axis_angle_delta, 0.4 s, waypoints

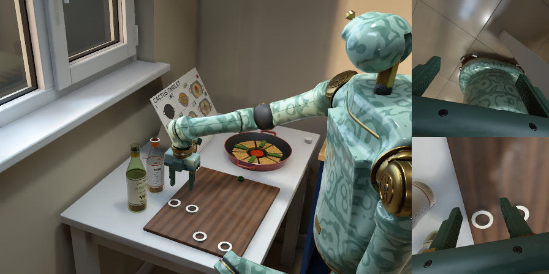R 535 -311 832, 0 -1 -100, -94 33 0, 56. L 377 165 709, 0 0 -100, 0 -100 0, 110. Base. Camera 442 931 1662, 1 -89 -46, -100 -4 4

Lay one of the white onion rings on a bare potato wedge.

right position: 2.2 3.8 -1.8; rotation: 0.16 -0.98 -0.08 0.3
left position: 0.0 0.0 0.0
base: 0.0 0.0 0.0
